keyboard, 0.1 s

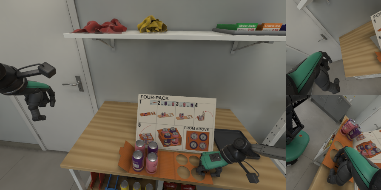R 293 613 315, 3 100 0, -99 3 14, 14, tips 16 23 106, 18 61 108, 6 44 69, -10 41 61, -21 40 55. L -315 263 336, 0 100 -1, 21 -1 -98, 37, tips 15 -11 112, 15 -82 113, 6 -43 74, -10 -41 66, -21 -39 59. Base. Camera 1467, 0 50 86, 100 0 0

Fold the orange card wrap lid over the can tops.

R> a2 r14 k1 l3 x2 middle 0 0 -2
